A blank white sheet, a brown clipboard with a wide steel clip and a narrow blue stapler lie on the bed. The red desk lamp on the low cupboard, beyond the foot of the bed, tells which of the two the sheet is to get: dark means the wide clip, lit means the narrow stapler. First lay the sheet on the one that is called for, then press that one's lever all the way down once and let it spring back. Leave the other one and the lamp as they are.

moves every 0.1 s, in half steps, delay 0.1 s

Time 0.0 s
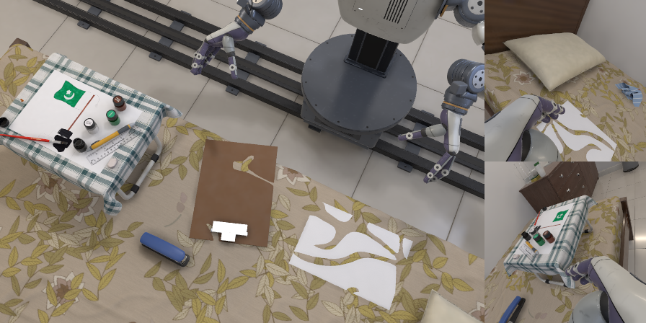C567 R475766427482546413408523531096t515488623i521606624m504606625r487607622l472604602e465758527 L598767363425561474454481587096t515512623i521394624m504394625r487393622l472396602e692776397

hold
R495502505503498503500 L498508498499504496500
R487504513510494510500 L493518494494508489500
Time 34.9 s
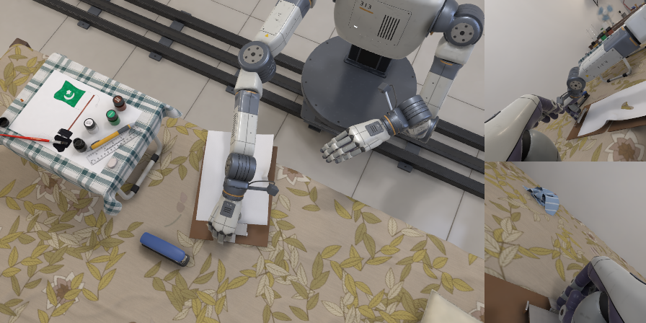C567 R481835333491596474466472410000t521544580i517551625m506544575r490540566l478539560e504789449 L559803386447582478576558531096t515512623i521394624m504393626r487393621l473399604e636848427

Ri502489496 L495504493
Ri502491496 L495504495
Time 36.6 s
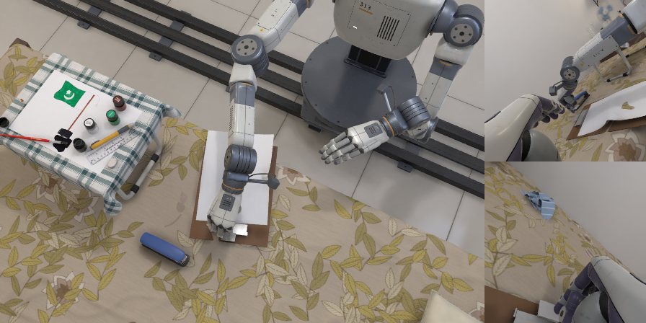C567 R482824335491597476466474410000t521543581i518541622m506544575r490540566l478539560e499784451 L559803385447582478576557531096t515512623i521394624m504393626r487393621l473399604e636848427

R521428552i499504501e444480549
R525440565i499504501e442486557
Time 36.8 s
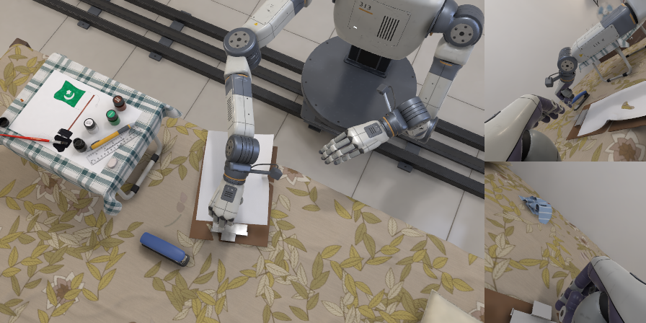C567 R483816340491597476466474410000t521544581i518544623m506544575r490540566l478539560e493781455 L559803385447582478576557531096t515512623i521394624m504393626r487393621l473399604e636848427

R527450574i500502501e444488559
R528456578i500499500e450490561
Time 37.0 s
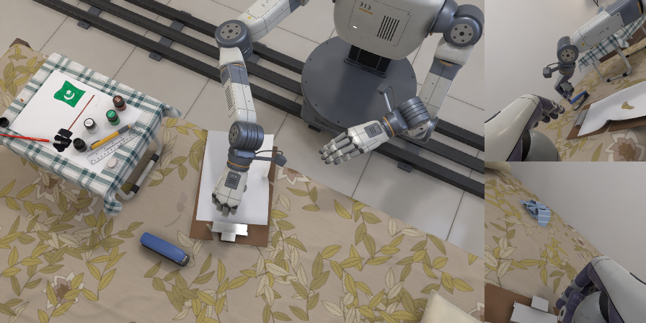C567 R486810347491597475466474410000t521544580i517547624m506544575r490540566l478539560e487780461 L559803385447582478576557531096t515512623i521394624m504393626r487393621l473399604e636848427

R530458578i500499500
R528458578i500501500
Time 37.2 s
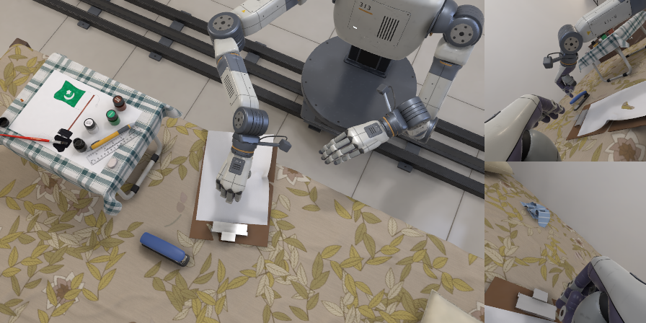C567 R489805355491597475466474410000t521544580i517546624m506544575r490540566l478539560e482779467 L559803385447582478576557531096t515512623i521394624m504393626r487393621l473399604e636848427

R525468565
R519474551
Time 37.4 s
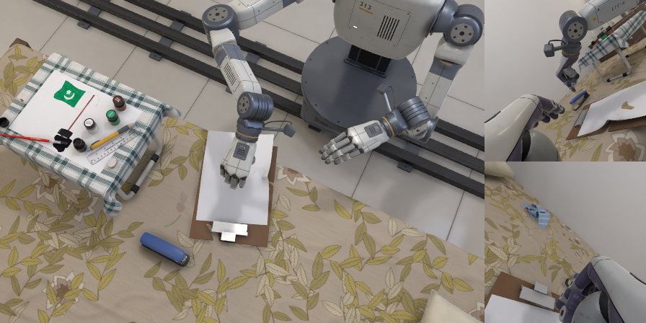C567 R492801363491596475466474410000t521544580i518546624m506544575r490540566l478539560e478777473 L559803385447582478576557531096t515512623i521394624m504393626r487393621l473399604e636848427

R512486529i500502501
Ri500502501
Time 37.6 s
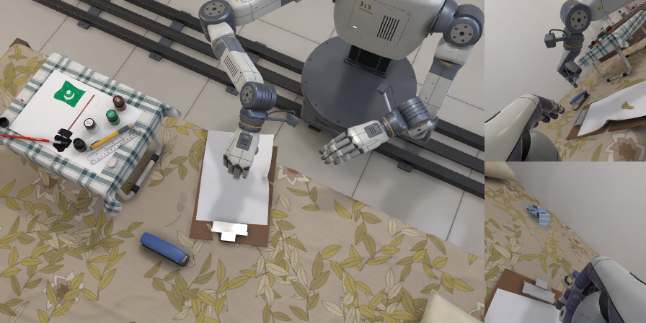C567 R494799367491597475466474410000t521544581i518545624m506544575r490540566l478539560e476776477 L559803385447582478576557531096t515512623i521394624m504393626r487393621l473399604e636848427

hold
R500500498i499501500
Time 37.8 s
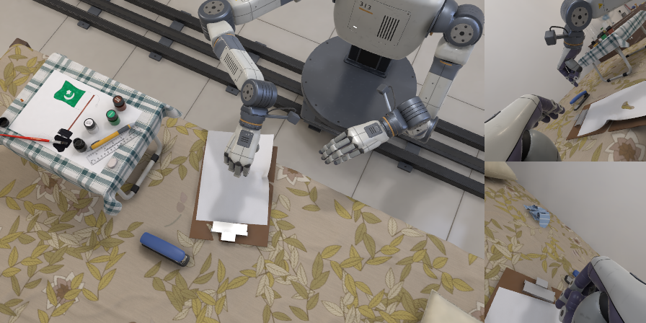C567 R494799368491597476466474410000t521544581i518547624m506544575r490540566l478539560e475776477 L559803385447582478576557531096t515512623i521394624m504393626r487393621l473399604e636848427

hold
hold
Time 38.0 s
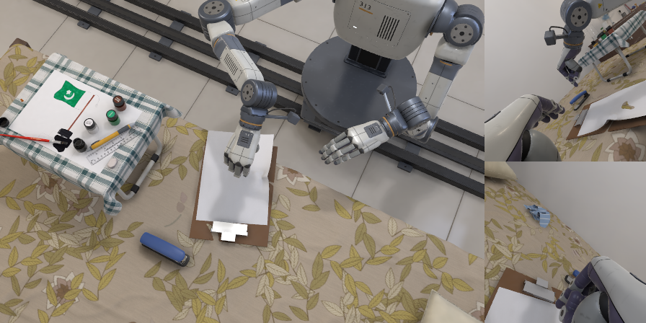C567 R494798368491597476466474410000t521544580i517546624m506544575r490540566l478539560e475776477 L559803385447582478576557531096t515512623i521394624m504393626r487393621l473399604e636848427

hold
Rt500501503i499506502m500500501
Rt499498519i498517505m500501513r500499505l500500501
